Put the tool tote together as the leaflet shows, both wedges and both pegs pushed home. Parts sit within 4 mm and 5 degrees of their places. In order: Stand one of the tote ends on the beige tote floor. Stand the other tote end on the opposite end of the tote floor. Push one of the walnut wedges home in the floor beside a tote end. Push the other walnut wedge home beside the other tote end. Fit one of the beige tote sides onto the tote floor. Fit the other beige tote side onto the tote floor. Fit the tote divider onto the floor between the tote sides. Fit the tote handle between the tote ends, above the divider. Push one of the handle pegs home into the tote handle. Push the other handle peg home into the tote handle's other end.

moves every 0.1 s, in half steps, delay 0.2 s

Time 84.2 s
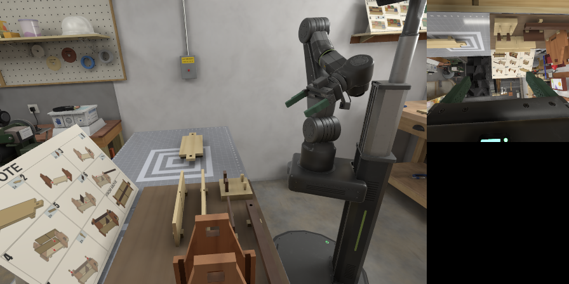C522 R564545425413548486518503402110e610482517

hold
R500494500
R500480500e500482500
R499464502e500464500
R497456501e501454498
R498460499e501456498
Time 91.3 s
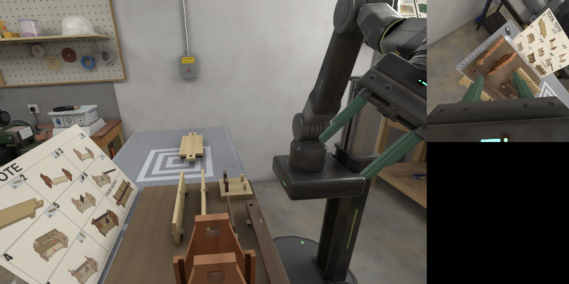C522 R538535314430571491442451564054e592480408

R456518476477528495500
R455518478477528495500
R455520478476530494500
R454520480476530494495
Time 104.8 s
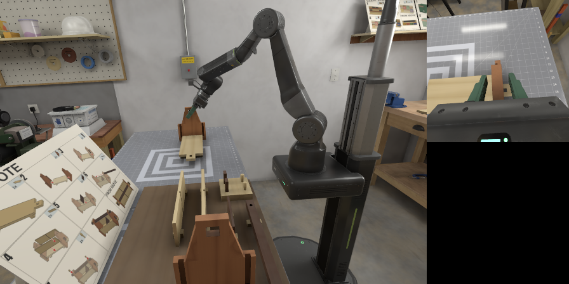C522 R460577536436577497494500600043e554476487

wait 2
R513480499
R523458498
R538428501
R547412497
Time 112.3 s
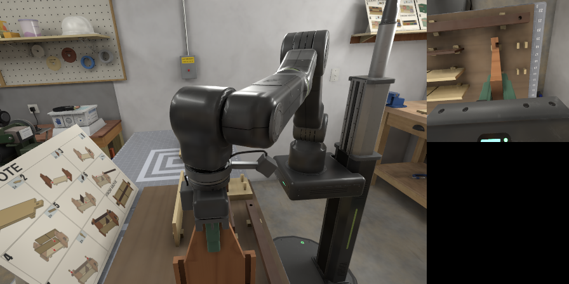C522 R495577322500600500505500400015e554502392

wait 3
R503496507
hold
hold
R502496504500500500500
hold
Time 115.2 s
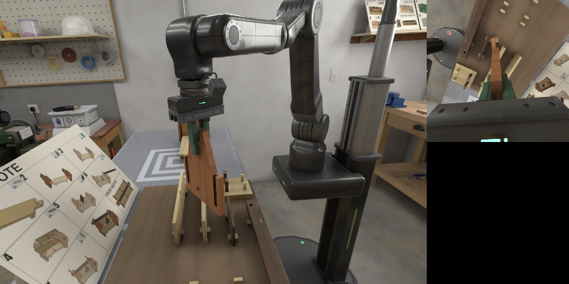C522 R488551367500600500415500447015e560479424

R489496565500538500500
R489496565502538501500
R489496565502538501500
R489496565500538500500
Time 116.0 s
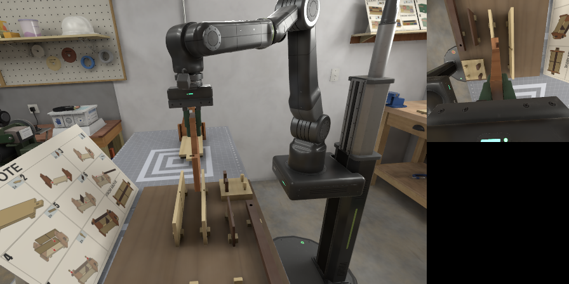C522 R482551394500600500400500502015e563474437

R491496566500538500500
R489496565500538500500
R489496565500538500500
R490496563502538501500
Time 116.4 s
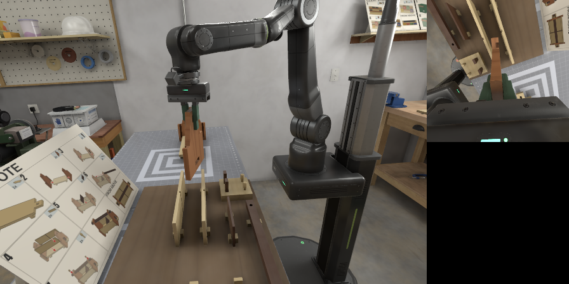C522 R480551408500600499405500530015e563472442

R490496563502538501500
R489498562500538500500
R488496563500538500500
R489496565500538500500
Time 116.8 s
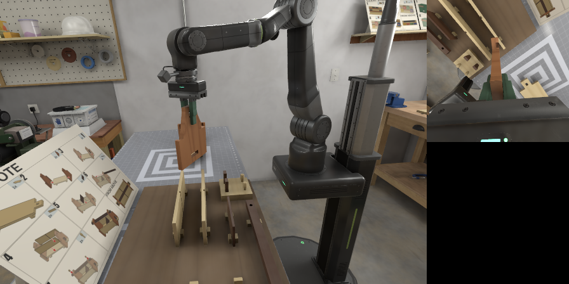C522 R478550419500600500415500553015e564471446

R491496566500536500500
R490496563500536500500
R490498563500538500500
R489500562502538501500
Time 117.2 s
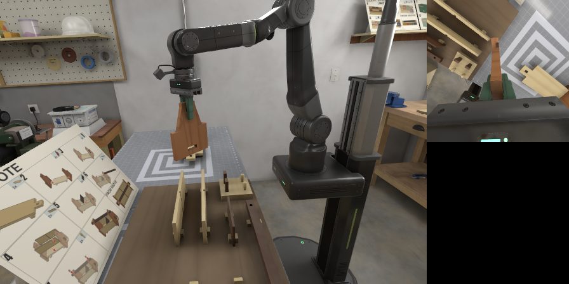C522 R475550433500600499433500574015e563471450

R490506560502538501500
R491512554500538500500
R492522549500538500500
R493530548500538500500
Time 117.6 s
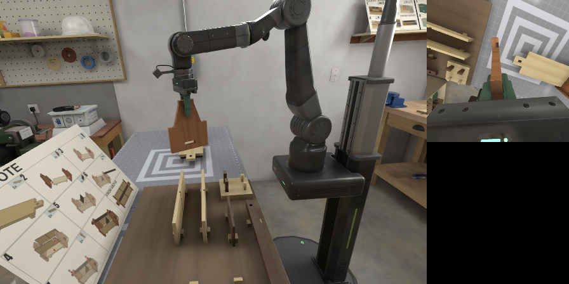C522 R472552447500600500460500592015e562471454

R493542543500538500500
R495554537500536500500
R496568528500528500500
R500580519500516500500
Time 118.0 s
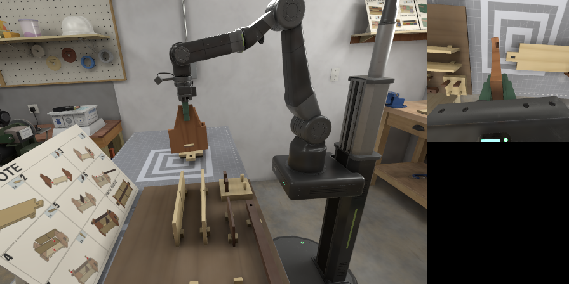C522 R470560455500600500484500599015e559472455

R502572511502508501500
R502554504
R503528502500500500500
R503510499
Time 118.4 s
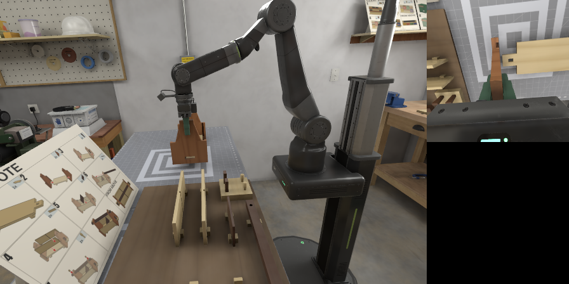C522 R469577459499600500495500600015e552475456

hold
hold
R502496501
hold
R502498504
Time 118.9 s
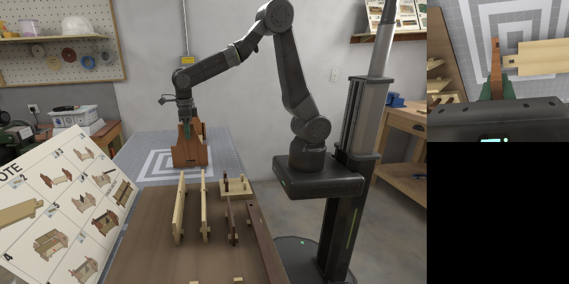C522 R469578459500600500495500600015e551475455

R502502508
R502504511
R501502513
R501498513
R501498513
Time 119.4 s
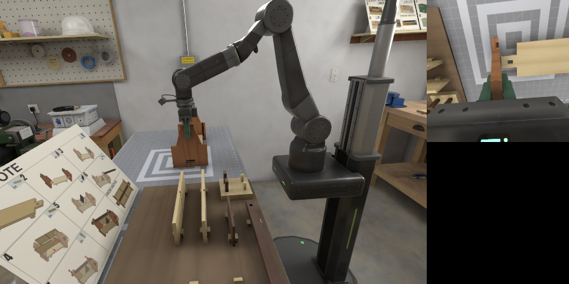C522 R469579460500600500495500600015e550475456

R502498511
hold
hold
hold
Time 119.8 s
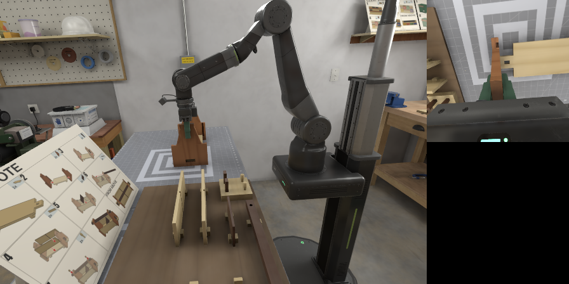C522 R469579463500600500495500600015e550475457

hold
hold
R502498497
hold
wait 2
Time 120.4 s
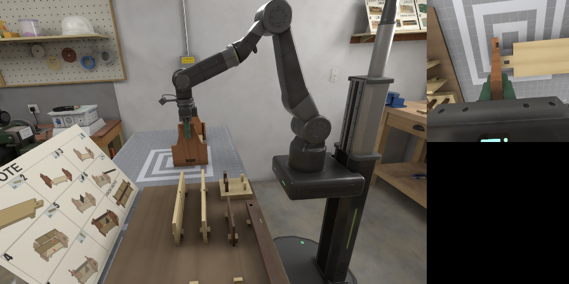C522 R469579462500600500495500600015e550475457

R502498516
R501498532
R501498543
R500498545
R500498533
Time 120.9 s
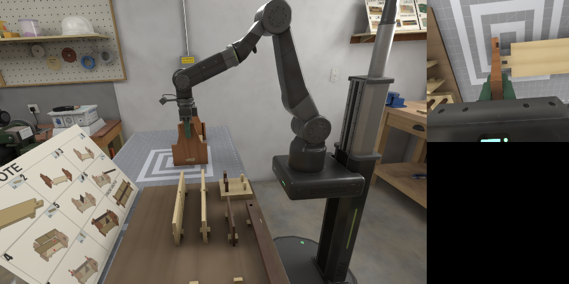C522 R469579466500600500495500600015e550475458

R501498520
R503498509
hold
hold
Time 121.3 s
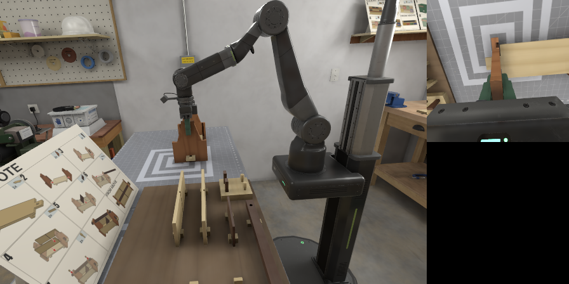C522 R468579473500600500495500600015e549476460

R502498501502500501528
hold
hold
hold
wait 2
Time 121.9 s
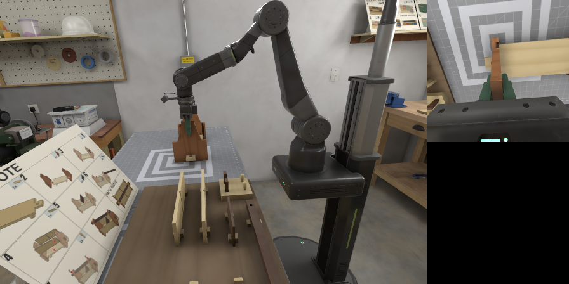C522 R469579473500600500494500600016e549476460

hold
hold
R503480499
R503458499
R503428499
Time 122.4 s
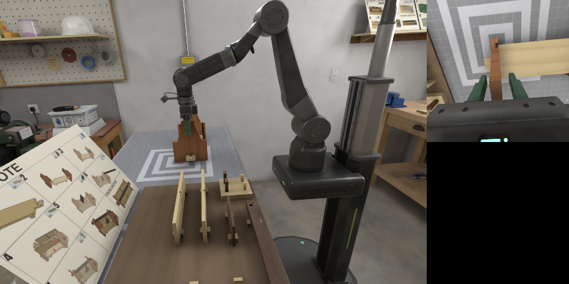C522 R469579473499600500495500600043e550475460

R504410498500498500500
R514418490501490503500
R524442477498480506500
R532474468498472511500
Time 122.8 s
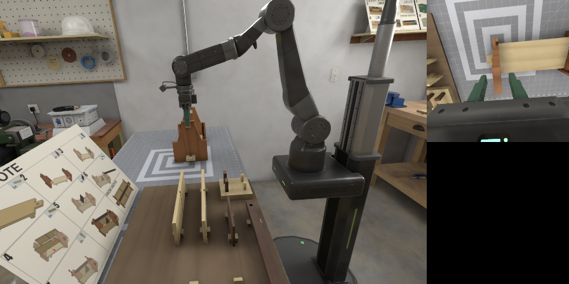C522 R469563473499600500493500600043e557472460

R537500465497468512500
R539510461497466512500
R540512459497464512500
R540512459494464513500
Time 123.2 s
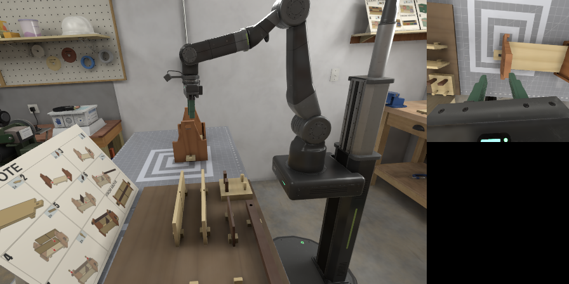C522 R475559467493600498476500597043e566469460

R539512461492466512500
R536514459493466510500
R534518458493466510497
R533520457491466511500
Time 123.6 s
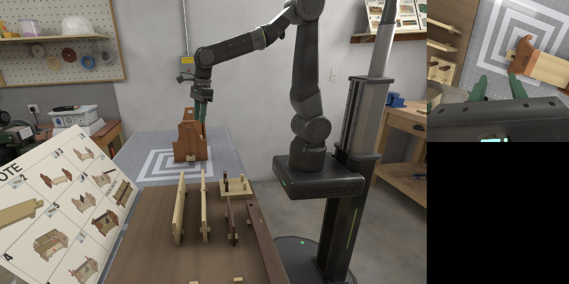C522 R483562458485598492451500587043e577467460

R530522457491466511500
R527524455490466508500
R525526454490466508497
R522528455488466507500
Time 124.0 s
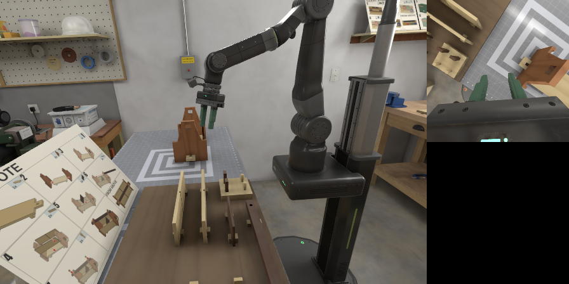C522 R490567448480596480428499570040e584466460

R519530455488464507500
R518532454488464507500
R520534454487466506496
R520532454487466506500
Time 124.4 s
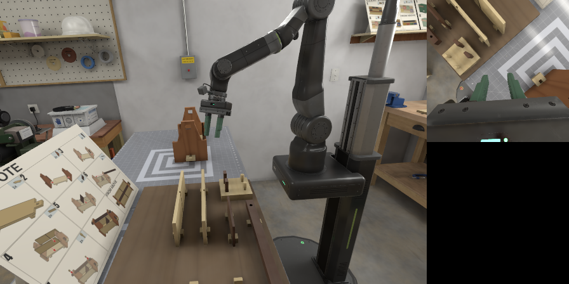C522 R494572439481593470414500552037e583466460

R519532455488466504497
R521532456486466503500
R522532455486466503500
R522530455487466501500
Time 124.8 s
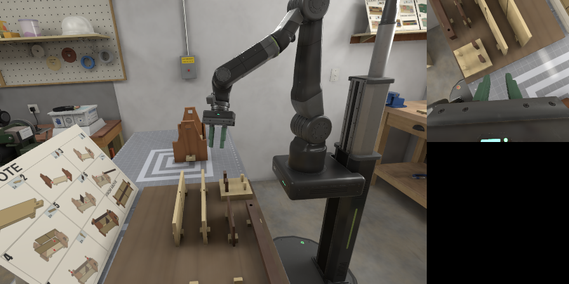C522 R499580428488589456403500525030e575467457

R521530456487466501497
R516524468490474501500
R513516480493482500500
R507506490
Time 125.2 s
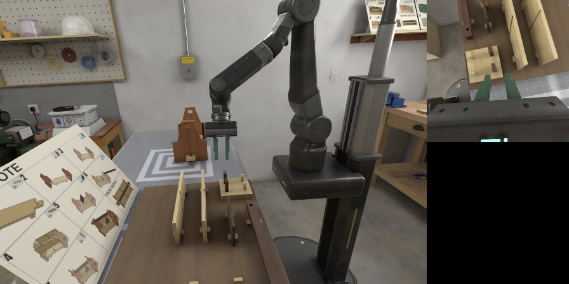C522 R502586419498585447400500503027e568469455

hold
R502498501498500499500
hold
hold
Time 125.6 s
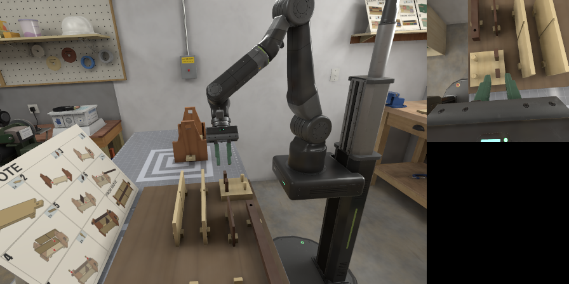C522 R504589416502583444400500495027e565470454

R502508497
R504520491
R503532485
R502538482
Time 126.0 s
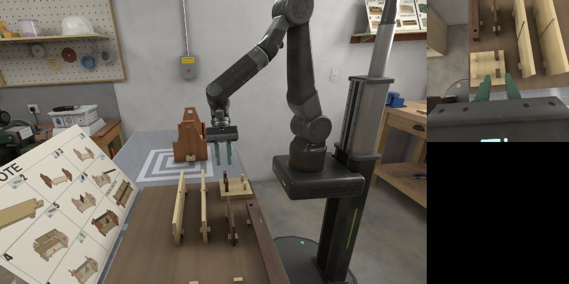C522 R504589416503583444400500495027e564470454

R501532487
R500522496
hold
hold
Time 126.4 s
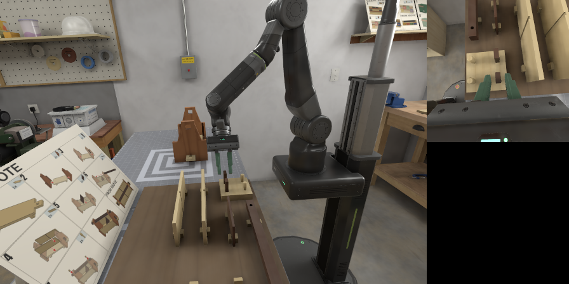C522 R504597413503583444400500495027e557473451

hold
R502500501500500500473
hold
hold
hold
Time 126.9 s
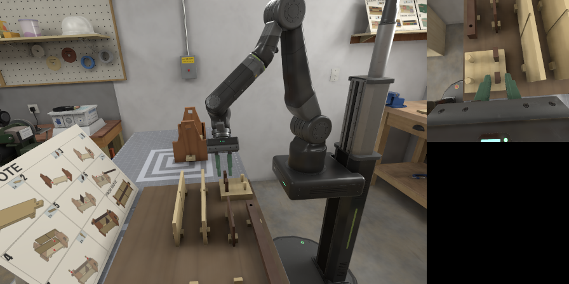C522 R504598413503583444400500495027e557473451

hold
hold
hold
hold
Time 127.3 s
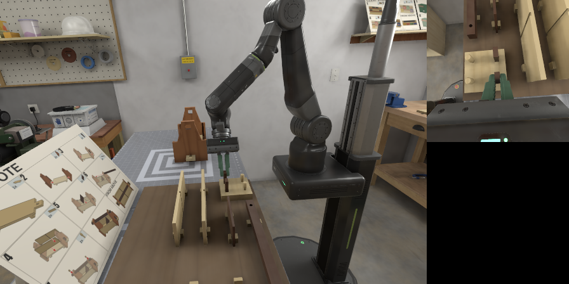C522 R504598413503583444400500495009e557473451

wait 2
R502478501
R501458506
R501448532
R500454562
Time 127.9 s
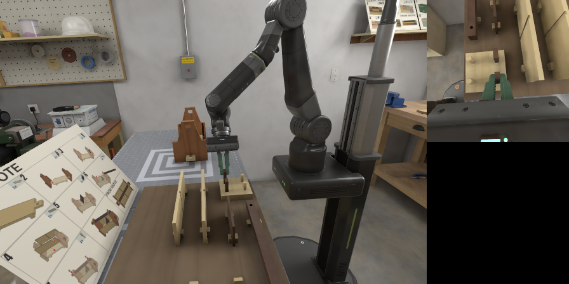C522 R504594413503583444400500495009e561471452

R499472590
R496490605498500499500
R495500611
R497502612498498499500
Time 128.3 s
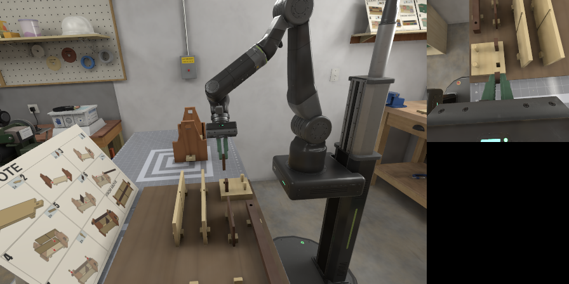C522 R503587430503582443400500495009e565470459

R498504610497498501500
R498502610
R497502612500500500500
R495502611500500500500
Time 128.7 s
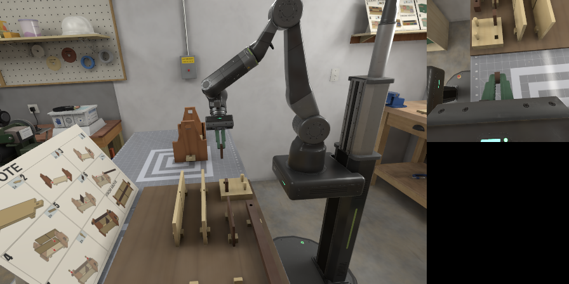C522 R503587451503581442400500495009e562471465

R495502611
R495502611498500499500
R495500611
R493500610497500501500
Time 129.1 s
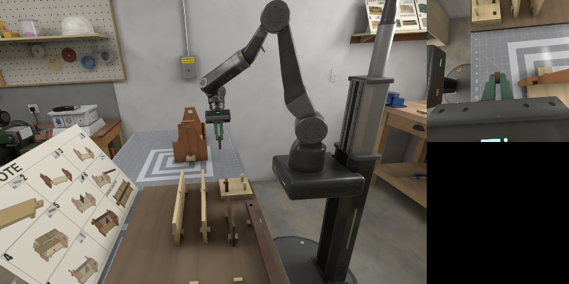C522 R501588478503581441400500495009e555474477

R494500608
R496502609
R496500609500500500500
R494500608
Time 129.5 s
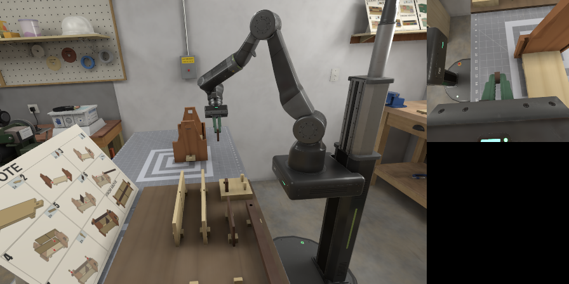C522 R500588502503580440400500495009e550479490

R495500607498498499500
R495500607497500501500
R494500608
R489498605
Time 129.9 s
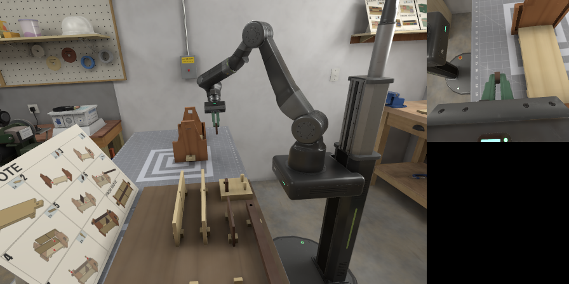C522 R499588523504579438400500494009e546484500

R466498590500498500500
R438500570498500499500
R412500533
R396500502
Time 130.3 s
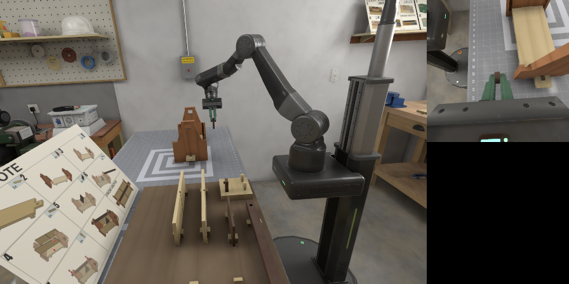C522 R491588546503578438400500494009e538498516

R392500483
R400502478501500503500
R433514475
R470524473
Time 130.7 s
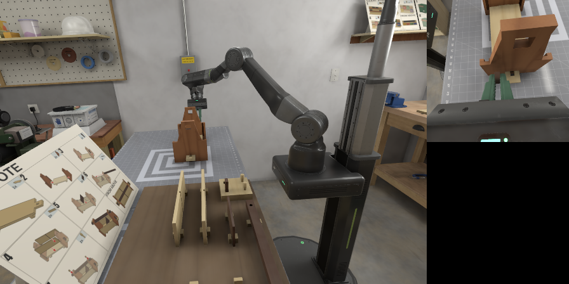C522 R471588546504578438400500494009e529507517

R494516480
R501504491
R502498497500500500500
hold
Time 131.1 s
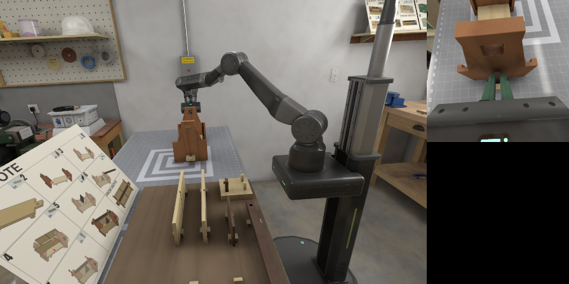C522 R465592542503578438400499495009e524511515

hold
R502502497
R503508495
R503508495
R502506497
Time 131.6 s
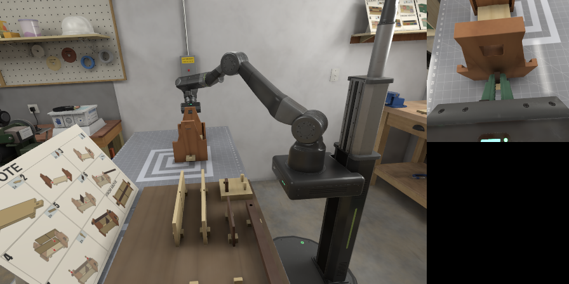C522 R465592542503578437400499495009e524512515

R504506498
R504506498
hold
hold
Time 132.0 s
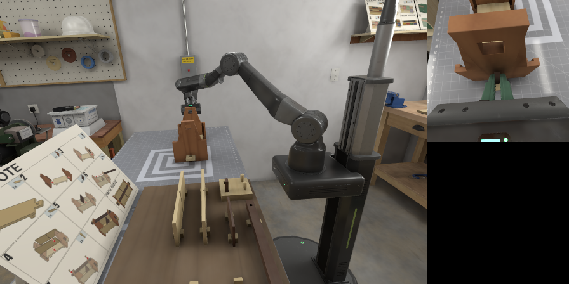C522 R465594541503578437400499494009e523512516

R501498498
hold
R501500498
R502506497
R502512497
R502514497
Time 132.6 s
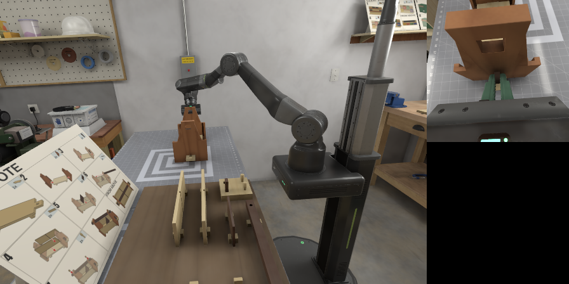C522 R465595541503578437400500494009e523512516

R502512497
R502508497
R502506497
R502506497
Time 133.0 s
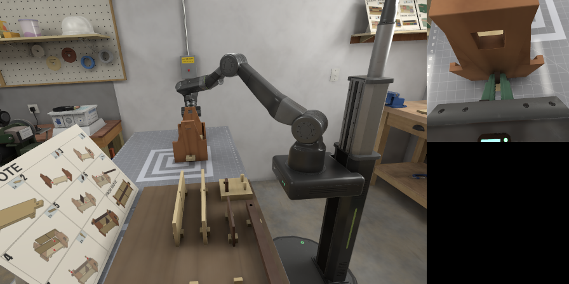C522 R465598541503578437400500495009e522513516

hold
R502502497
R504498498
R504494498
R503492499
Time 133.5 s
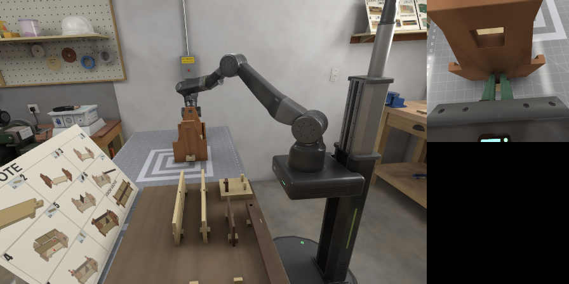C522 R465598541503578437400499495009e522513516

hold
hold
R502494497
hold
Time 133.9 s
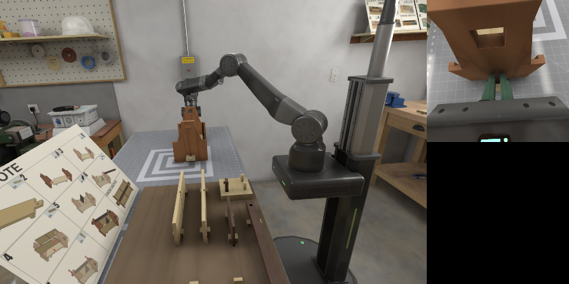C522 R465598541503578438400500495009e523513516

hold
hold
R502500497
R502502497
hold
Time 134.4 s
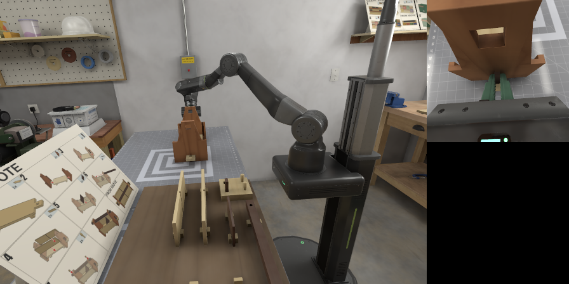C522 R465597541503578438400499495009e523513516

R503498499
hold
hold
R503498499499500502520
hold
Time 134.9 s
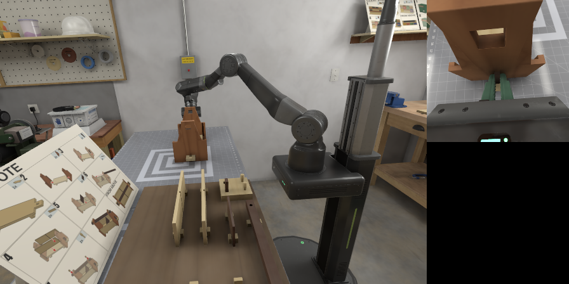C522 R465598541503578437400499494009e523513516

hold
hold
hold
hold
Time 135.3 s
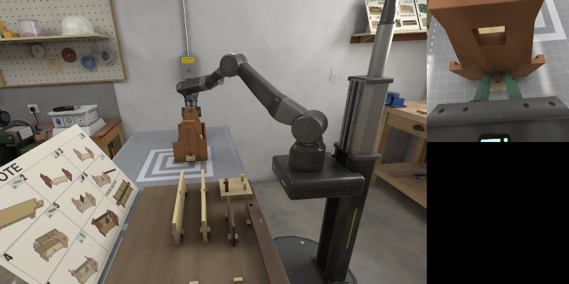C522 R465598541502578437400499495029e523513516

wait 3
R502498497
R500498496
hold
R502498497
hold
hold
R502480511
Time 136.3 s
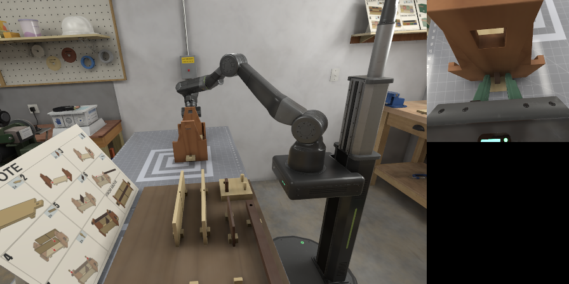C522 R465598540502578437400499494029e523513516

R505462522
R528450530
R555448529
R587462516
R605480499
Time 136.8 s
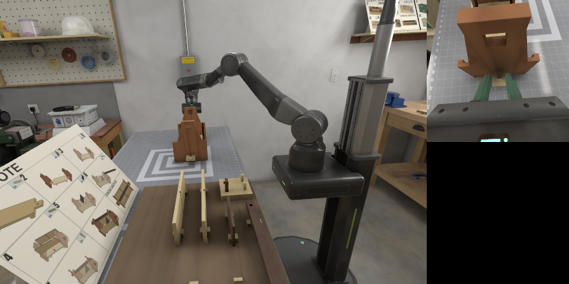C522 R467592545502578437400499495029e525512517

R612488482501500498500
R605490466
R579492437
R551496407
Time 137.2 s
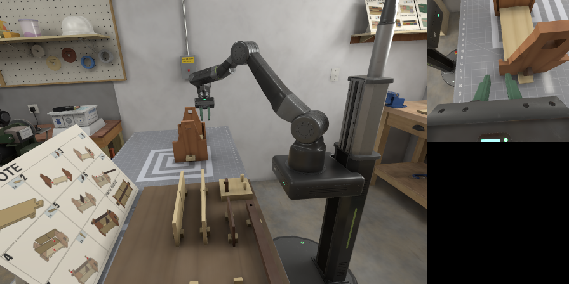C522 R487586546502578437400499495029e537499516

R527498389
R513498384
R507498386
R507498386
